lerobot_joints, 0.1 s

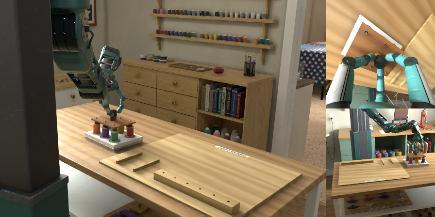R joints -21 49 61 19 -85 126, 630 211 966, 12 -20 -97, -29 -94 16, 30, tips 0 -23 152, 20 11 152, -21 12 152. Torso joints 706. Base. Camera -633 -582 1404, 88 39 -27, 42 -91 2
{"j1.pos": -20.7, "j2.pos": 49.1, "j3.pos": 61.3, "j4.pos": 19.1, "j5.pos": -84.8, "j6.pos": 126.0, "grip.pos": 20, "thumb_x.pos": 0.0, "thumb_y.pos": -23.4, "thumb_z.pos": 151.7, "index_x.pos": 19.8, "index_y.pos": 11.5, "index_z.pos": 151.5, "middle_x.pos": -20.8, "middle_y.pos": 12.0, "middle_z.pos": 151.5, "t1.pos": 706.2, "forward.pos": 0.0, "left.pos": 0.0, "turn_left.pos": 0.0}

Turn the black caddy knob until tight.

{"j1.pos": -18.1, "j2.pos": 51.1, "j3.pos": 57.0, "j4.pos": 30.3, "j5.pos": -95.6, "j6.pos": 98.2, "grip.pos": 20, "thumb_x.pos": 0.0, "thumb_y.pos": -23.3, "thumb_z.pos": 151.6, "index_x.pos": 19.5, "index_y.pos": 10.7, "index_z.pos": 151.3, "middle_x.pos": -20.2, "middle_y.pos": 11.0, "middle_z.pos": 151.2, "t1.pos": 706.2, "forward.pos": -0.2, "left.pos": 0.0, "turn_left.pos": 0.0}
